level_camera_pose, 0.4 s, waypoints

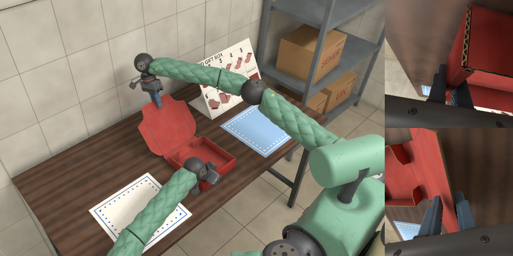R -167 1034 1291, 25 94 -25, -65 35 67, 21. L 101 1181 980, 47 76 44, -69 1 72, 9. Base. Camera 1214, 0 68 74, 100 0 0
R458758573525594475435535567021 L525795495547576544431501572009 B500500500

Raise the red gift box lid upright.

R463752568530590469438544565000 L525796496546577544431500572000
